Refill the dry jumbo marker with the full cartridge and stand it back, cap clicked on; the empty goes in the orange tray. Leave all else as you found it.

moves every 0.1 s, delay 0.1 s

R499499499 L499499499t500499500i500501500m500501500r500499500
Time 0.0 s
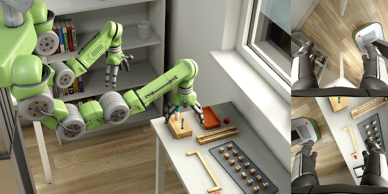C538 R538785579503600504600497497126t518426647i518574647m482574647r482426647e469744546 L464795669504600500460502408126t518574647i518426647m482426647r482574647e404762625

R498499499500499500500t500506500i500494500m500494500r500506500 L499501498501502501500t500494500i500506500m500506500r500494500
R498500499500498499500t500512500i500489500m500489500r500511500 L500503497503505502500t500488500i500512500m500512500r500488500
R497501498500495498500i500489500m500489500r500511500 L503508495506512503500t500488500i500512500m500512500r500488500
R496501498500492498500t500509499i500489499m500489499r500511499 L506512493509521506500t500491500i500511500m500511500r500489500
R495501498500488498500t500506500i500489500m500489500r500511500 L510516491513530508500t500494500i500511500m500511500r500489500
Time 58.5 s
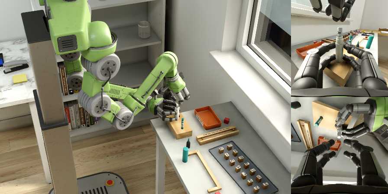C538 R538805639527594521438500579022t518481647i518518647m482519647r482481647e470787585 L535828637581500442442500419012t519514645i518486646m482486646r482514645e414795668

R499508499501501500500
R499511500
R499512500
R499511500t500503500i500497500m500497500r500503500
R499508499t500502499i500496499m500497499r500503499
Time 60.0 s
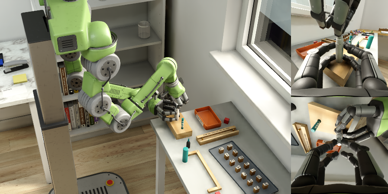C538 R538812638527594521439500579007t518488648i518512648m482510647r482490647e467789584 L535828637581500442442500419012t519514645i518486646m482486646r482514645e414795668

Rt500502499i500497499m500497500r500502500
Rt500508498i500492497m500495497r500505497 Lt499471483i501542472r501458470
Rt500512496i500487494m500490494r500510494
Rt500513494i500483492m500486492r500514492
Rt500511495i500482492m500487494
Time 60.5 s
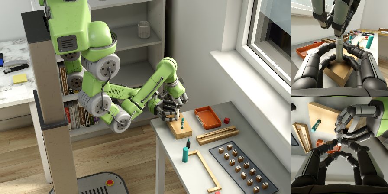C538 R538812638527594521439500579006t518490647i518512647m482506646r482494646e467789584 L535828637581500442442500419012t518514645i518486646m482486646r482514645e414795668

Rr500512494
hold
hold
R499495500
R499490500
R499482500
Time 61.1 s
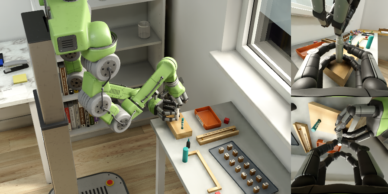C538 R538811639527594521439500579005t518490647i518511647m482506645r482495645e468789584 L535828637581500442442500419012t518514645i518486646m482486646r482514645e414795668

R499475500
R499468500
R499465499
R500467499
R500471500
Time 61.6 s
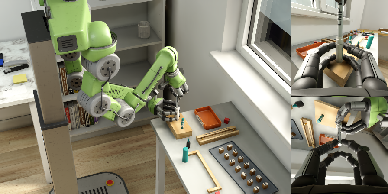C538 R538797638527594522439500579005t518490647i518511647m482506645r482495645e472784587 L535828637581500442442500419012t518514645i518486646m482486646r482514645e414795668

R499478500e505484503
R499486500e500486500 Le502497500
R499494499e500493499
R499498499e501499500
hold
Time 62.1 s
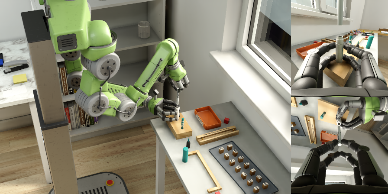C538 R539789638527594521439500579005t518490647i518511647m482506645r482495645e473777588 L535828637581500442442500419012t518514645i518486646m482485646r482514645e414795668

hold
R503500501497496500500
R509500503494491500500e507487505 Le500501500
R519500507490483500500e515479511 Le500502500
R526502509486476500500
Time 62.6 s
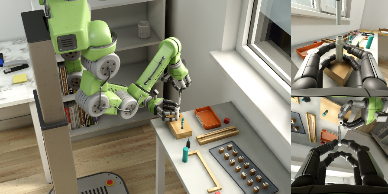C538 R541789639525595518432504574005t518490647i518511647m482506645r482495645e475775589 L535828637581500442442500419012t518514645i518486646m482485646r482514645e414795668

R533506511483470501500
R536513512482466502500
R537522512482464503500
R536530511483464504500
R535535509484465506500
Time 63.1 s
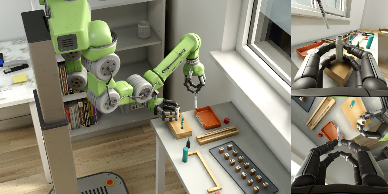C538 R559796645515599499404515522005t518490647i518511647m482506645r482495645e490763600 L535828637581500442442500419012t518514645i518486646m482486646r482514645e414795668

R534537508485466507500
R529534506488471507500
R522529505492477506500
R514520503495485503500
R507512501498492501500
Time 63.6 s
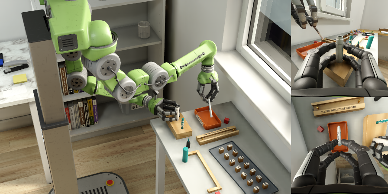C538 R573813648506598483404500470005t518490647i518511647m482506645r482495645e506755612 L535828637581500442442500419012t518514645i518486646m482486646r482514645e414795668

hold
hold
hold
hold
hold
hold
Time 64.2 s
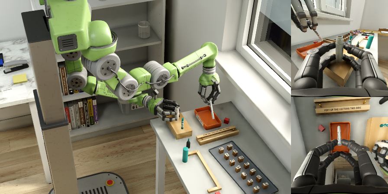C538 R575815648506598482406500467005t518490647i518511647m482506645r482495645e508754613 L535828637581500442442500419012t518514645i518486646m482486646r482514645e414795668

hold
R499504499
R499508499
R498515499
R497519500502499500500
R496522502504499501500
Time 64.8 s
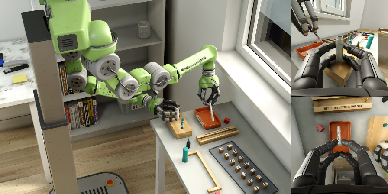C538 R574820648506598482406500466005t518490647i518511647m482506645r482495645e508756613 L535828637581500442442500419012t518514645i518486646m482485646r482514645e414795668

R496521505506500502500
R496519506510500503500
R496517507513500504500
R496517506515500505500
R497515504516500506500
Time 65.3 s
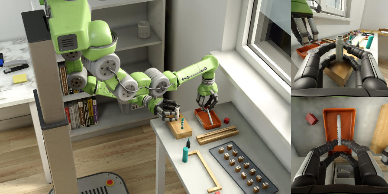C538 R572831652501600498406500466005t518490647i518511647m482506645r482495645e508761610 L535828637581500442442500419012t518514645i518486646m482485646r482514645e414795668

R498513502514500505500
R499510502511500504500t500507497i500489495
R499507501507500502500
R499504500504500501500m500488494
Rt500503498i500494497m500493496r500507496
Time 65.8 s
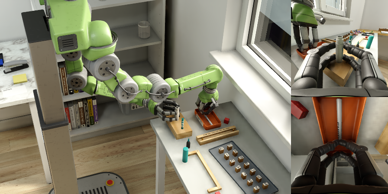C538 R572836653494598517406500466000t518494645i518505645m482506645r482495645e509765605 L535828637581500442442500419012t518514645i518486646m482486646r482514645e414795668

R499500500t500495500i500504500m500503499r500496499
Rt500490501i500511501m500510501r500489501
Rt500490502i500511502m500511502
hold
Rr500496501
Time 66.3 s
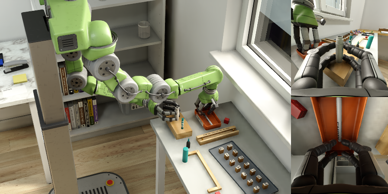C538 R572837654494598518406500466014t518484646i518514646m482514646r482486646e509765605 L535828637581500442442500419012t518514645i518486646m482485646r482514645e414795668

hold
Ri500501500
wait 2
R499494499t500498500i500502500m500502500r500498500
R499487499
R499477499500501500500i500502500r500498500
R497468498500503500500
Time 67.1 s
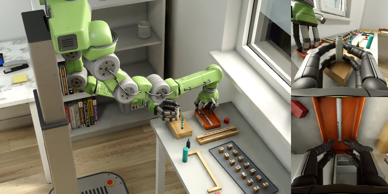C538 R572834653494598518406500466021t518481647i518518647m482518647r482482647e509765605 L535828637581500442442500419012t518514645i518486646m482485646r482514645e414795668

R493461494500509499500
R488459488499516499500
R482460481499525499500
R478463476500533498500
R476470473501537498500
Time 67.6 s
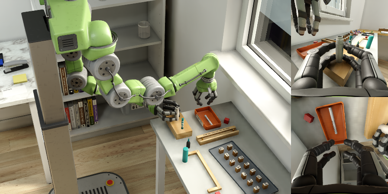C538 R568816649500598518401502488022t518481647i518519647m482519647r482481647e501767600 L535828637581500442442500419012t518514645i518486646m482485646r482514645e414795668

R476477472502538498500
R476486472504538498500
R476494472505539498500
R477498472506538498500
R477501472507536498500
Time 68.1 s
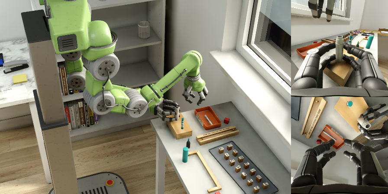C538 R556805635517597518415505552022t518481647i518519647m482519647r482481647e483776590 L535828637581500442442500419012t518514645i518486646m482485646r482514645e414795668

R478507474506531498500
R481512477505524498500
R486515484503514499500
R490516490502506500500
R494512495
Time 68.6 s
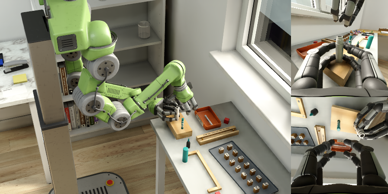C538 R547809623530594517449501586022t518481647i518519647m482519647r482481647e467784581 L535828637581500442442500419012t518514645i518486646m482485646r482514645e414795668

R497507497500501500500
hold
hold
R499500500
hold
hold
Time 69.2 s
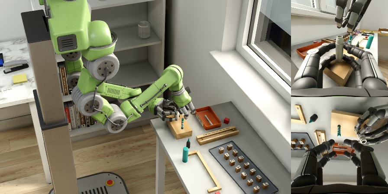C538 R545813622530594517451500587022t518481647i518519647m482519647r482481647e464785579 L535828637581500442442500419012t518514645i518486646m482485646r482514645e414795668

hold
Lt501471483i499542472m499542472r499458470
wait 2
R499502499
R499504499
R499508499
R499511499
R499513499
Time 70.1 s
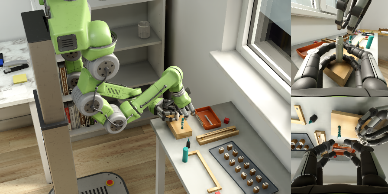C538 R545815622530594517451500587022t518481647i518519647m482519647r482481647e464786579 L535828637581500442442500419012t519514645i518486646m482486646r482514645e414795668

R499512500t500504500i500497500m500496500r500503500
R499508500t500504499i500495499m500494499r500504499
R499504500t500511496i500485495m500484494r500515495
Rt500503499i500498499m500497499r500502499
Rt500499501i500501501m500502501r500499501
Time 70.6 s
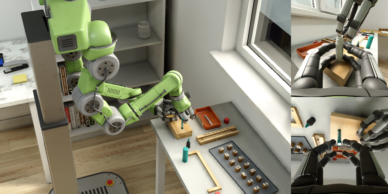C538 R545820622530594517451500587012t518486646i518514646m482513646r482486645e462787578 L535828637581500442442500419012t519514645i518486646m482486646r482514645e414795668

Ri500504502m500503503r500497503
Rm500498502r500501502
Rt500499500r500504500
Ri500501500m500495500r500505500
Rm500494500r500505500
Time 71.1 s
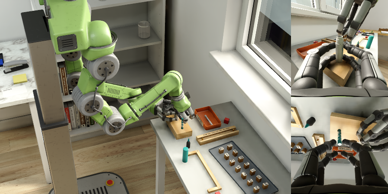C538 R545820622530594517451500587014t518485647i518515646m482510647r482488647e462787578 L535828637581500442442500419012t519514645i518486646m482486646r482514645e414795668

Rr500505500
Rr500505500
Rt500508497i500488496m500489494r500511495
Rt500502500i500498500m500498499r500503499
Rt500504500i500496500r500503499
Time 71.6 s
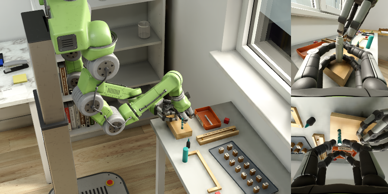C538 R545820622530594517451500587012t518486646i518514646m482506647r482493647e462787578 L535828637581500442442500419012t519514645i518486646m482486646r482514645e414795668

Rt500503499i500495498m500490496r500509496
Rt500512494i500482491m500478488r500521489
Rt500519489i500472483m500468479r500531480
Rt500519490i500472484m500468479r500532480
hold
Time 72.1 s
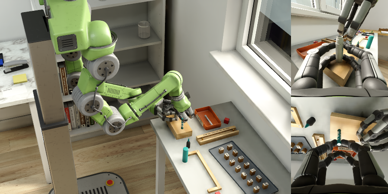C538 R545820622530594517451500587004t518490645i518510645m482504646r482494646e462787578 L535828637581500442442500419012t519514645i518486646m482486646r482514645e414795668

hold
R499496499t500512495i500482492m500477487r500523488
R499490499t500507497i500490496m500484492r500515493
R499481500
R499474501
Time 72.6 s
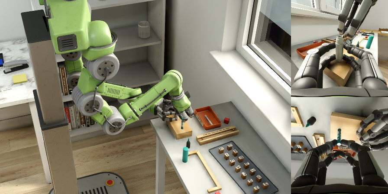C538 R545818621530594517451500587005t518489645i518510645m482505646r482494647e462787578 L535828637581500442442500419012t519514645i518486646m482486646r482514645e414795668

R499468502500499500500
R497464505500498500500
R495463509500498500500
R494465512500497500500e510482507 Le500501500
R493471516500496500500
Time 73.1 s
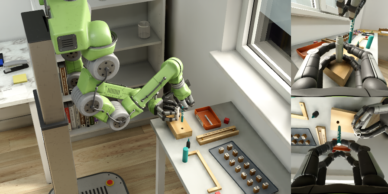C538 R544802624530594517449500586005t518489645i518510645m482505647r482494647e467782581 L535828637581500442442500419012t519514645i518486646m482486646r482514645e414795668

R491477520500495500500
R490486523500494500500
R490493523500494500500
R491499520500495501500
R493501515501496500500
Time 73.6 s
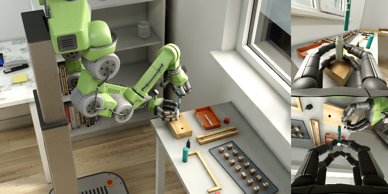C538 R540792634528594519442501581005t518489645i518510645m482505647r482494647e470776585 L535828637581500442442500419012t519514645i518486646m482486646r482514645e414795668

R496502509
R497502504
hold
hold
hold
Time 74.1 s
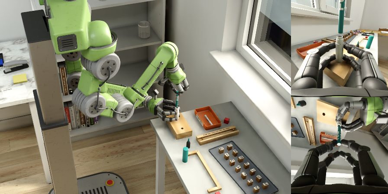C538 R538793639527594521439500579005t518489645i518510645m482505647r482494647e471777586 L535828637581500442442500419012t519514645i518486646m482486646r482514645e414795668

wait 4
R500500499
hold
R500501500
R500502500
R500504500499500501500
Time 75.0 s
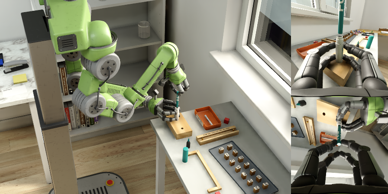C538 R539794639527594521439500579005t518489645i518510645m482505647r482494647e471777586 L535828637581500442442500419012t519514645i518486646m482486646r482514645e414795668

R500506500
R500510500500500500500
R499515499
R499520499
R499523500
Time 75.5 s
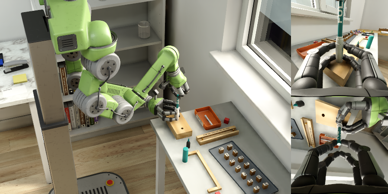C538 R539799639527594521439500579005t518489645i518510645m482505647r482494647e470779586 L535828637581500442442500419012t519514645i518486646m482486646r482514645e414795668

R499524500
R499522500
R499518499
R499513499
R499508499
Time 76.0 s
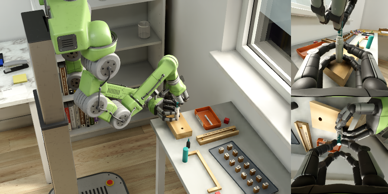C538 R539810639527594521439500579005t518489645i518510645m482505647r482494647e467784584 L535828637581500442442500419012t519514645i518486646m482486646r482514645e414795668

R499504500
hold
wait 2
Rt500504499i500494498m500492497r500508497
Rt500501500i500499500m500499500r500501500
Rt500499500i500501500m500501500r500499500
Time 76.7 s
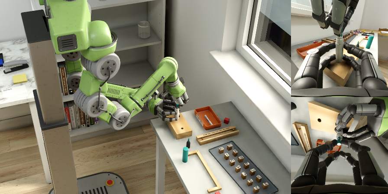C538 R539812639527594521439500579006t518489646i518511645m482505647r482494647e467785583 L535828637581500442442500419012t519514645i518486646m482486646r482514645e414795668

Rt500498500i500502500m500501500r500498500
Rt500498499i500502499m500502499r500498499
Rt500497499i500502499m500502499r500498499
Rt500491500i500509500m500512499r500488499
Rt500491501i500510501m500515500r500487500
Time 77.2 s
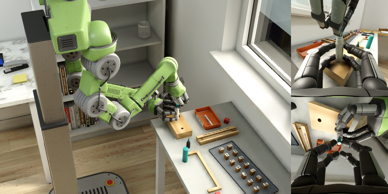C538 R539812639527594521439500579012t518485645i518513645m482508647r482491646e467785583 L535828637581500442442500419012t519514645i518486646m482486646r482514645e414795668

Rt500494501i500507501m500513500
Ri500503501
hold
Rr500499500
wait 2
R499495499t500498500i500502500m500502500r500498500
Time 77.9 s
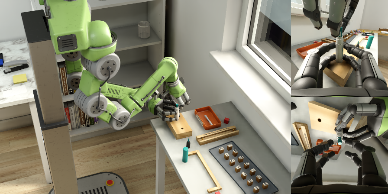C538 R539812639527594521439500579028t518478646i518522646m482522647r482478647e467785583 L535828637581500442442500419012t519514645i518486646m482486646r482514645e414795668

R499490498499498500500
R500485494497494500500r500498500
R502484488495488500500
R504487479492480501500
R506492472489473502500
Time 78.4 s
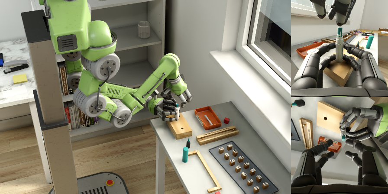C538 R540806635524595519430504571032t518476646i518524646m482524647r482476647e468782584 L535828637581500442442500419012t519514645i518486646m482486646r482514645e414795668

R507498467487467502500
R507502465487464502500
R505504464488463503500
R504505465488463504500
R504506467490464505500
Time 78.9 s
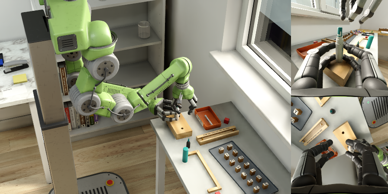C538 R543807618511599509402509517032t518476646i518524646m482524647r482476647e471774582 L535828637581500442442500419012t519514645i518486646m482486646r482514645e414795668

R505508468491466505500
R504514472494472505500
R503520477496480504500
R502526484497489502500
R501529490499495500500
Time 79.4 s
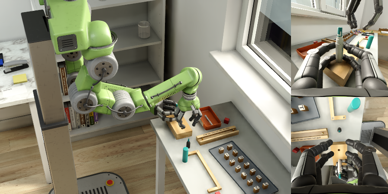C538 R545814603500600501405500468032t518476646i518524646m482524647r482476647e474769581 L535828637581500442442500419012t519514645i518486646m482486646r482514645e414795668

R500527494
R500522496
R500514498
R500508499
hold
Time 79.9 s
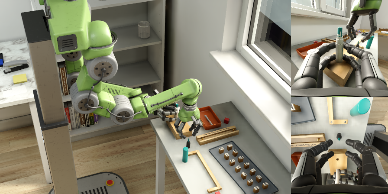C538 R546826601500600500406500466032t518476646i518524646m482524647r482476647e472774580 L535828637581500442442500419012t519514645i518486646m482486646r482514645e414795668

hold
R499499500
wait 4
R499502500
R499505501
R499510502
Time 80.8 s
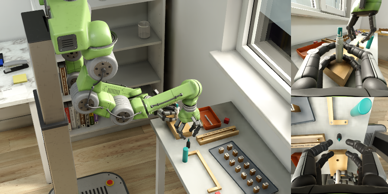C538 R546826601500600500406500466032t518476646i518524646m482524647r482476647e472775580 L535828637581500442442500419012t519514645i518486646m482486646r482514645e414795668

R499514501
R499519501e499504500
R499521500
R499518500
R499513500t500502500i500498500m500497500r500503500
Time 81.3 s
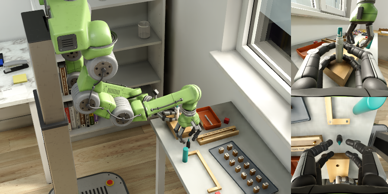C538 R546835601500600500406500466032t518476646i518524646m482524647r482476647e472777580 L535828637581500442442500419012t519514645i518486646m482486646r482514645e414795668

R499508500t500504500i500496500m500495500r500505500
R499505500
Rt500499500i500499500m500499500r500501500 Lt499471484i501542472m501542472r501458471
Rt500505498i500491497m500491497r500509497
Rt500501500i500499500m500499500r500501500
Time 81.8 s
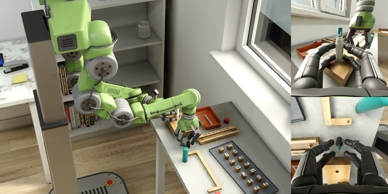C538 R546839601500600500406500466025t518479646i518520646m482520647r482480647e472778580 L535828637581500442442500419012t519514645i518486646m482486646r482514645e414795668

Rt500503501i500497501m500496501r500504501
Rt500502501i500499501m500498501r500502501
Rt500503501i500497501m500496501r500504501
Rt500505500i500495500m500495500r500506500
Rt500504500m500495500r500505500
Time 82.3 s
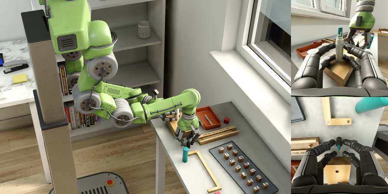C538 R546839601500600500406500466018t518483646i518516646m482515647r482485647e472778580 L535828637581500442442500419012t518514645i518486646m482486646r482514645e414795668

Rt500500499i500500499m500494500r500506500
Rt500499500m500494500r500506500
Rm500494500r500506500
Rt500504499i500495499m500495498r500505498
Rt500513495i500482493m500484491r500517491
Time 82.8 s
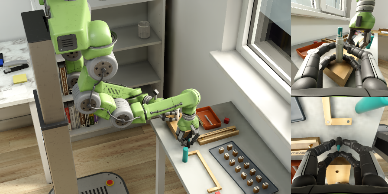C538 R545839601500600500406500466017t518483647i518516646m482508647r482493647e472778580 L535828637581500442442500419012t518514645i518486646m482486646r482514645e414795668

Rt500521490i500471486m500473483r500527482
Rt500523489i500468483m500470481r500530480
hold
hold
R499493500m500472482
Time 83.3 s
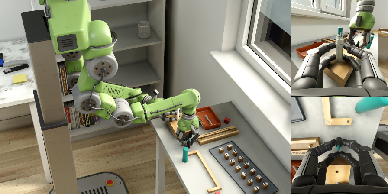C538 R545839601500600500406500466011t518486646i518513646m482505645r482495645e472778580 L535828637581500442442500419012t518514645i518486646m482486646r482514645e414795668

R499485500
R498472502500496500500
R496462506500490500500
R492455513499481500500
R489453518499472500500
